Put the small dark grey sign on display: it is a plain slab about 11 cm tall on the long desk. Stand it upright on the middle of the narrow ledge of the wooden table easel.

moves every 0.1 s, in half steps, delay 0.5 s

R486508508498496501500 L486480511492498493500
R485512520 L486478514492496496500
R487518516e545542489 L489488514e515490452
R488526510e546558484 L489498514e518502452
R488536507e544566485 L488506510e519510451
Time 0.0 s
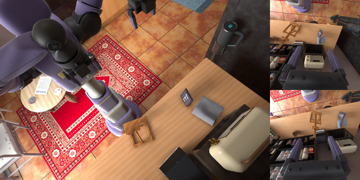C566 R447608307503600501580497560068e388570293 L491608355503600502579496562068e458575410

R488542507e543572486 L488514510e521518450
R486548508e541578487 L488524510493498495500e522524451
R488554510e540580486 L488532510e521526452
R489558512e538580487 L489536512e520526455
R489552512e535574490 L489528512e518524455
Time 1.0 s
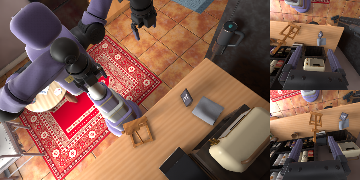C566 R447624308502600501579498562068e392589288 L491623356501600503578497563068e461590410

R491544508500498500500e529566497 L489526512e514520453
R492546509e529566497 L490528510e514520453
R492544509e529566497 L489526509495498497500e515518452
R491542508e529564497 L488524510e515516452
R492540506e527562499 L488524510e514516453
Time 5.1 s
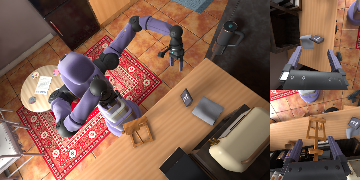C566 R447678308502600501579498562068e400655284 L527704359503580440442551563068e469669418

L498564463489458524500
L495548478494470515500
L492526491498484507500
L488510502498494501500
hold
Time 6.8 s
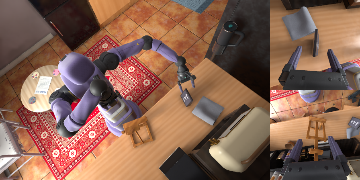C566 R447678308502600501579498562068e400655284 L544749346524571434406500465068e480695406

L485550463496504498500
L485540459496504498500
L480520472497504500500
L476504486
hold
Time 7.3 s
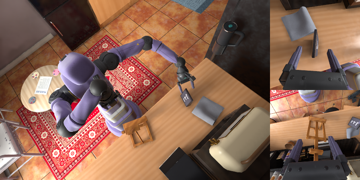C566 R446678308502600501579498562068e400655284 L543751344524571434406500465060e480697406

hold
L469492487494508499460
L470492485494508499460
L470494485497506500460
L470494485497506500462
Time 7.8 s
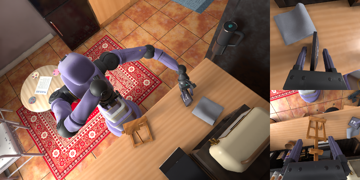C566 R447678308502600501579498562068e400655284 L545760338525571434406500465042e482705398

hold
L469494487
L467492485
L460472486496514498500
L448450483497524497500
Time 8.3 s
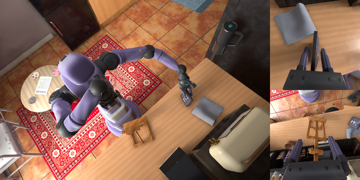C566 R447678308502600501579498562068e400655284 L545760338524570433406500466031e482705398

L416440475499540498500
L384438465497554500500
L366442459496562498500
L364448458496564498500
L363450461497562500500
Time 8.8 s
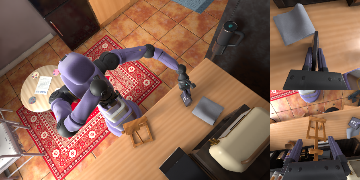C566 R447678308502600501579498562068e400655284 L544758338523571433405500468014e482703399

L366450464497562500500
L370450466496562498500
L370450466496562498500
L369458462497562500500e532540415
L369468459497562500500
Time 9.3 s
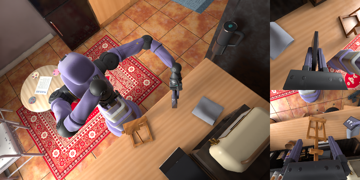C566 R446678308502600501579498562068e400655284 L521744330494571430400501510014e480694407

L368478455496562498500
L371490452494562499500
L384502455494558499500
L399510461496550498500
L423514472497538500500
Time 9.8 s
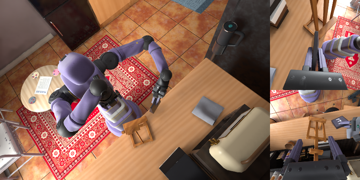C566 R446678308502600501579498562068e400655284 L488732319459571443420501560014e482694404

L446514484497526500500
L465508498
L478500505496508498500
hold
hold
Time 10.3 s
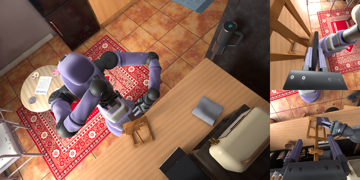C566 R447678308502600501579498562068e400655284 L461731306437571469459503591014e486703381

L483514501499508498500
L487530493502510499500
L483528495500510500500
L483518504
hold
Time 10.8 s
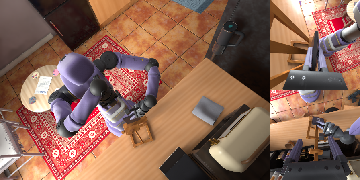C566 R447678308502600501578498562068e400655284 L456733302434570475468503595014e486706375

L480500511
hold
L479500509497506497500
hold
hold
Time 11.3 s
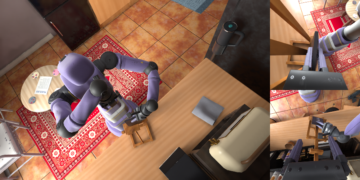C566 R446678308502600501579498562068e400655284 L457739300432570478470501595014e484708372

hold
L479500509497506497514
hold
hold
L481496508
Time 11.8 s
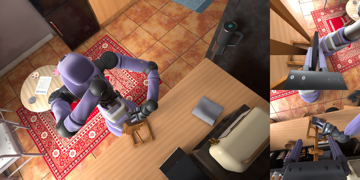C566 R447678308502600501579498562068e400655284 L457739300432570477470502595014e484708372

L482490509
L489464512
L498440517496508498500
L502434534
L501440556
L502452578499508498500
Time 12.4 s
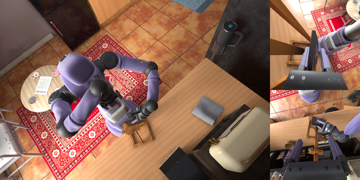C566 R447678308502600501579498562068e400655284 L457740300433571477470502595028e484709372

L499462588499506498500
L489478563
L484492528
hold
hold
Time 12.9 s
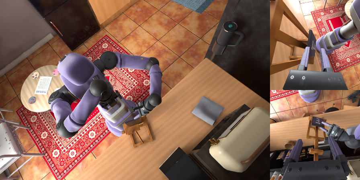C566 R447678308502600501579498562068e400655284 L463728305433571477469502595028e486703377

hold
hold
L486500511
L489502512
hold
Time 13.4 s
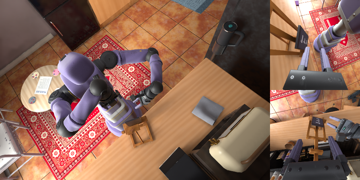C566 R446678308502600501579498562068e400655284 L465723317433571477469502595028e486699388

L486500508
hold
hold
hold
hold
